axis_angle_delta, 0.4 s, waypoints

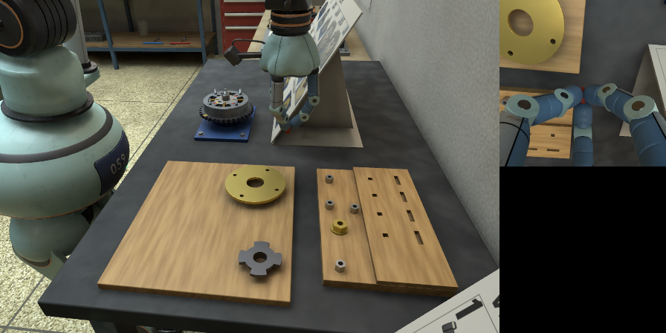R 440 -59 967, 1 0 -100, 43 90 0, 4, tips 0 -9 146, 8 5 147, -10 6 147. Base. Camera 443 -610 1246, -11 82 -57, 99 11 -3

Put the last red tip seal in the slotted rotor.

position: -7.1 8.7 0.9; rotation: 0.01 0.01 1.00 31.8; gripper: 0.0; thumb: 0.0 0.2 -0.1; index: -0.3 -0.2 -0.2; middle: 0.4 -0.2 -0.2
base: 0.0 0.0 0.0
